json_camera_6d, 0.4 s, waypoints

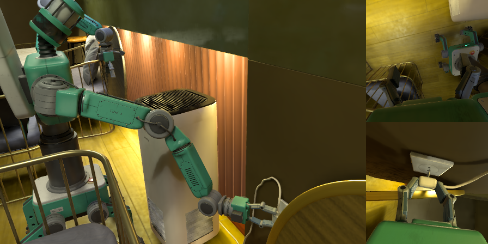R 292 312 962, 90 11 -43, -7 -93 -37, 39. L -400 -256 1635, 6 92 38, 42 32 -85, 116. Base. Camera 1156, -6 -92 -38
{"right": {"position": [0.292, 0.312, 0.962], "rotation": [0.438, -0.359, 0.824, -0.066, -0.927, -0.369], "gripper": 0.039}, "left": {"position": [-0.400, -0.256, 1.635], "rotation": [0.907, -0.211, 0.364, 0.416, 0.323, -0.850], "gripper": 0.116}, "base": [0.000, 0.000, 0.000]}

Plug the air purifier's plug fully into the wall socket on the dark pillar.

{"right": {"position": [0.294, 0.312, 0.962], "rotation": [0.440, -0.359, 0.823, -0.066, -0.927, -0.369], "gripper": 0.030}, "left": {"position": [-0.400, -0.256, 1.635], "rotation": [0.907, -0.212, 0.364, 0.417, 0.320, -0.851], "gripper": 0.116}, "base": [0.000, 0.000, 0.000]}
